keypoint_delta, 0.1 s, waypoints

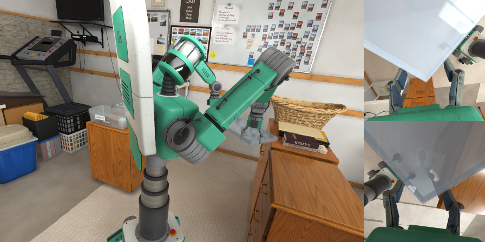R 409 414 924, 4 100 6, 92 -2 -39, 84. L 257 415 1258, 8 100 -2, -33 1 -94, 80. Base. Camera 1380, 3 34 94, 100 -9 0

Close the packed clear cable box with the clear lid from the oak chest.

R493498509524498494474502520 L504499488511498519498500474 B459538566
